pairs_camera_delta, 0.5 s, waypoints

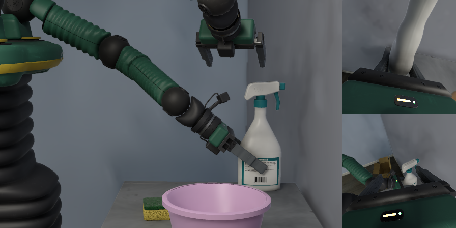R 147 -123 1278, 24 37 90, 96 4 -27, 110. L 221 125 1400, 80 60 4, -6 15 -99, 57. Camera 394, 0 -99 -15

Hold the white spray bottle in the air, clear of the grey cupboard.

R: position x=+0 y=+0 z=+0 | L: position x=-10 y=-32 z=-5 rotation rx=+0.2 ry=+2.0 rz=+0.2 grip=-13
